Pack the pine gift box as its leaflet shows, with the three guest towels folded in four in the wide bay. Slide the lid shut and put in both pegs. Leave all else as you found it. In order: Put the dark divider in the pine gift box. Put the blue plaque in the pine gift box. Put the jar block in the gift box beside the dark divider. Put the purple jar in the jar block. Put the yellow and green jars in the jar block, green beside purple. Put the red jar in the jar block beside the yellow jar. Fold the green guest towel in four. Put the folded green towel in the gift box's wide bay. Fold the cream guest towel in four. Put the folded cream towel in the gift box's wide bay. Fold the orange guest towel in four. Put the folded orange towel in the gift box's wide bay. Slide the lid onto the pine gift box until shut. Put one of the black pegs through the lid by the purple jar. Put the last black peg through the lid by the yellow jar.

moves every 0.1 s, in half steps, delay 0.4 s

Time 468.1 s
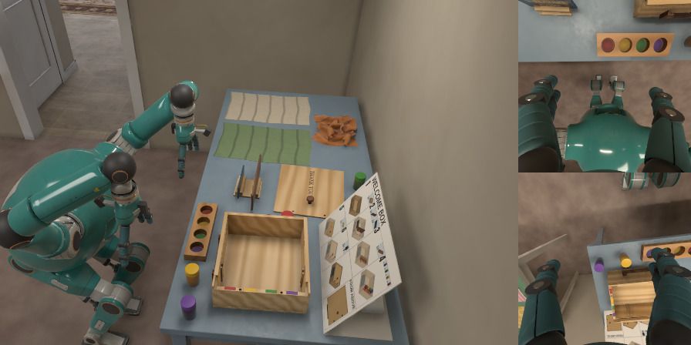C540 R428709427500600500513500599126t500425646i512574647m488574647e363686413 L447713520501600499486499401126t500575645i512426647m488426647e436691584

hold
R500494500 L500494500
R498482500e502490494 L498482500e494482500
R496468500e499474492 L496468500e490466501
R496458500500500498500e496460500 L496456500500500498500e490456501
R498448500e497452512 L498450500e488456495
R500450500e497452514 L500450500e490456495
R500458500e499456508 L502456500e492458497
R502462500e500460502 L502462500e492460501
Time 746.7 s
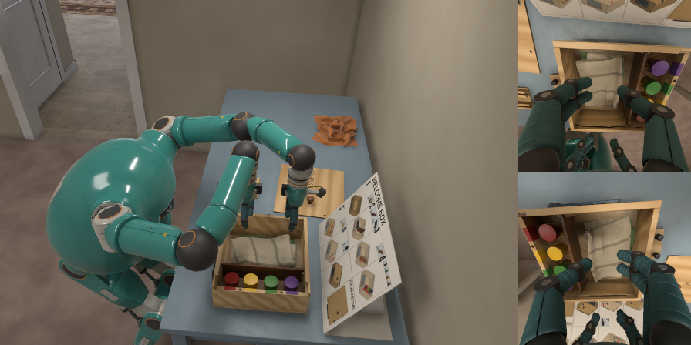C540 R497727468502600499505501600035t500473645i512526647m488526647e471685400 L531724465498600499494499400036t500527646i512474647m488474647e494685527

hold
B500501500
B500503500
B500506500
B500508500
B499509500
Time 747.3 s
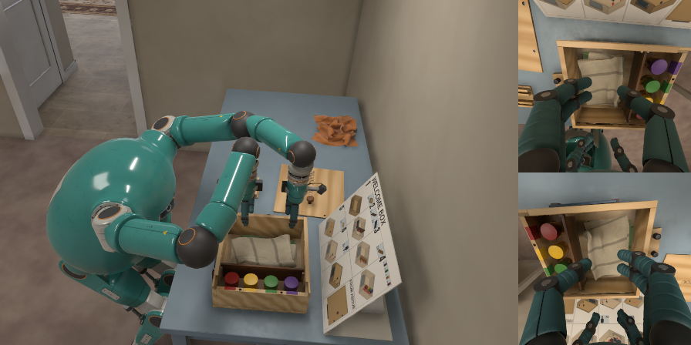C540 R497725469502600499505501600036t500473645i512526647m488526647e471684401 L531722466498600499494499400036t500527646i512474647m488474647e494684527

B499511500
R498500500 B500513500
B500514500
B499516501
B499518501
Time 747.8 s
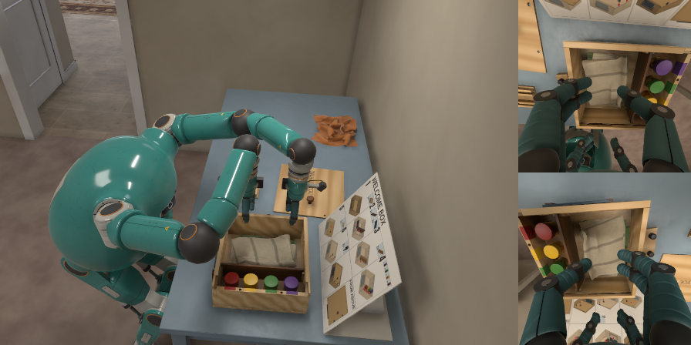C540 R498726472502600499505501600036t500473645i512526647m488526647e471684404 L531722469498600500494499400036t500527646i512474647m488474647e494684530

B499520500
B499521500
B499523500
B499524500
B499526500
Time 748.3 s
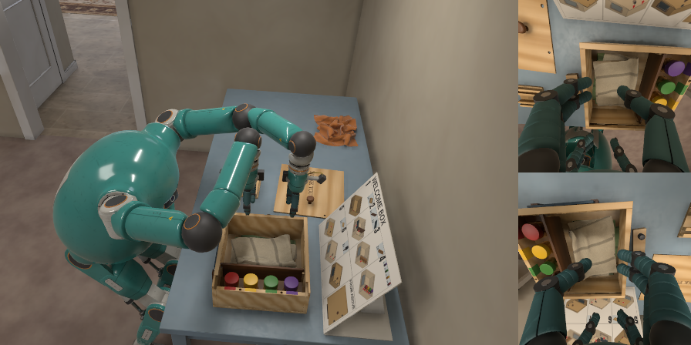C540 R498725481502600499505501600036t500473645i512526647m488526647e472684413 L532722478498600500494499400036t500527646i512474647m488474647e495684538

B499527501
B499529501
B499530500
B499532500
B499533501
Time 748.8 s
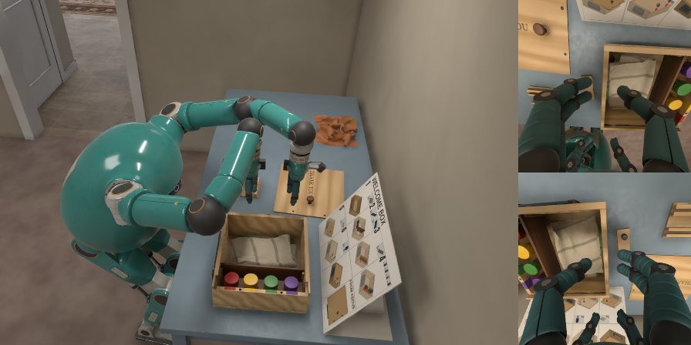C540 R500726494502600499505501600036t500473645i512526647m488526647e474684425 L534722492498600500494499400036t500527646i512474647m488474647e496684551

B499533501
B499534500
B499536500
B498537500
B498537501
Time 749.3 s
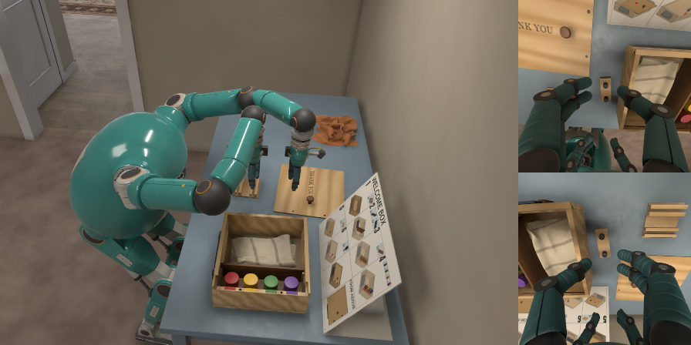C540 R502726512502600499504501600036t500473645i512526647m488526647e476684442 L536722509498600499494499400036t500527646i512474647m488474647e498684568

B498538501
B499538501
B499539500
B499540500
B498540500
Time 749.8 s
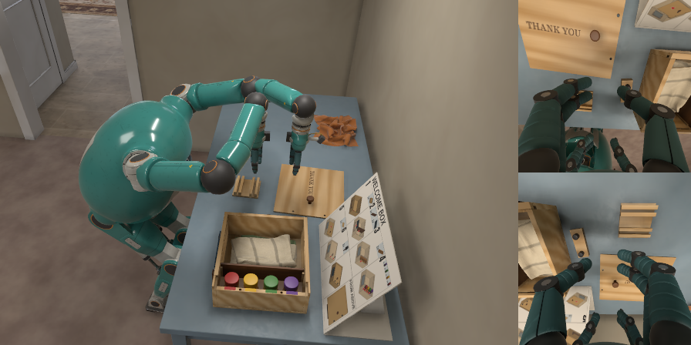C540 R504725532502600499504501600036t500473645i512526647m488526647e478684462 L538722529498600499494499400036t500527646i512474647m488474647e500684588

B498540501
B498540501
B499540501
B499541500
B499541500
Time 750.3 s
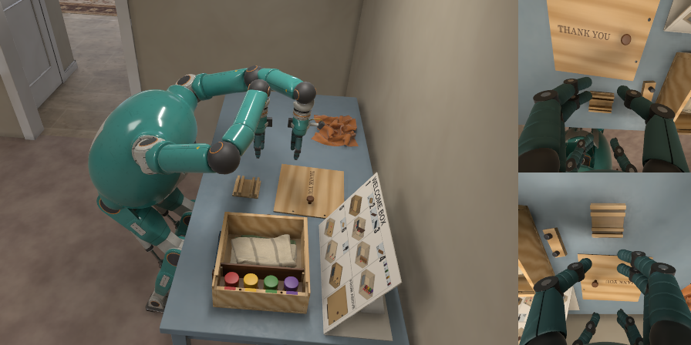C540 R506726554502600499504501600036t500473645i512526647m488526647e480684484 L540722551498600499495499400036t500527646i512474647m488474647e502684610

B498540501
B498540501
B498540501
B499539500
B499539500
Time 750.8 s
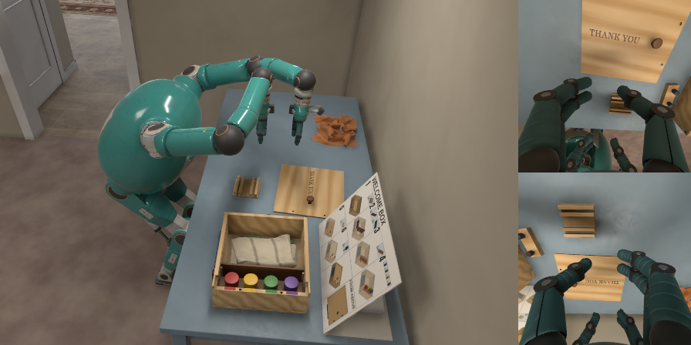C540 R509726576502600499504501600036t500473645i512526647m488526647e483684506 L542722574498600499495499400036t500527646i512474647m488474647e505684632

B499538500
B498537501
B498537501
R500500500 B499536501
B499535500
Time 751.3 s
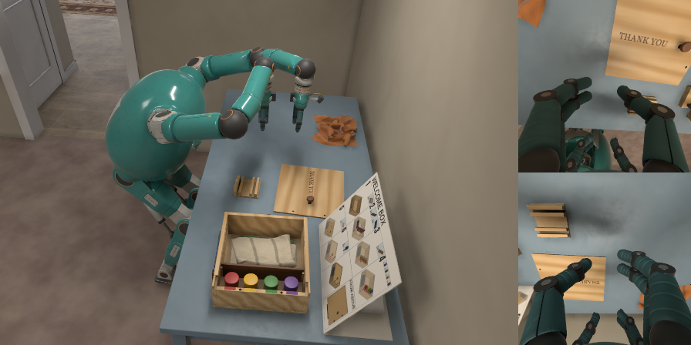C540 R511726598502600499504501600036t500473645i512526647m488526647e485684528 L545722595498600499495499400036t500527646i512474647m488474647e507684654

B499534500
B499532500
B498531501
B498530501
B499529500
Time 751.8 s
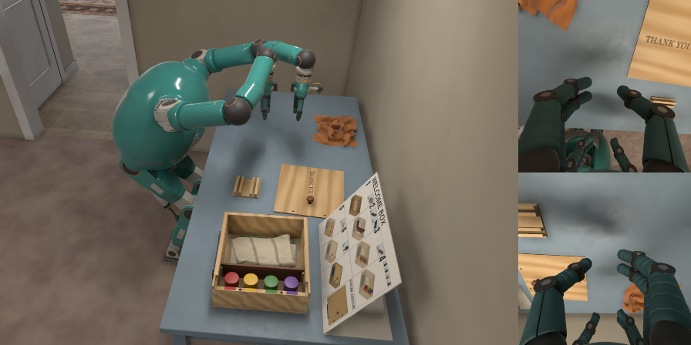C540 R513726618502600499504501600036t500473645i512526647m488526647e487684548 L547722615498600499495499400036t500527646i512474647m488474647e508684674

B499528500
B499527500
B499525501
B499523501
B499521500
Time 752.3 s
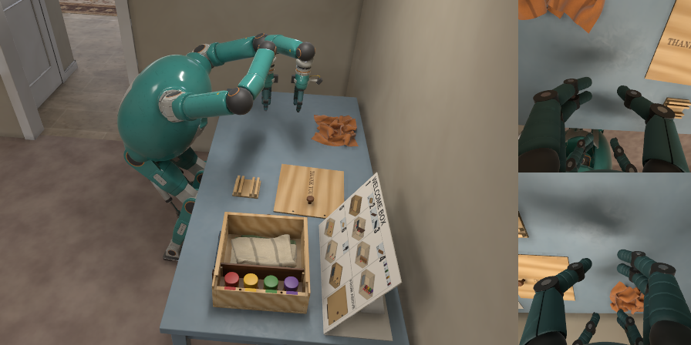C540 R514725634502600499503501600036t500473645i512526647m488526647e489684565 L548722632498600499495499400036t500527646i512474647m488474647e510684691

B500520500
B500518500
B499516500
B499515500
B499513500
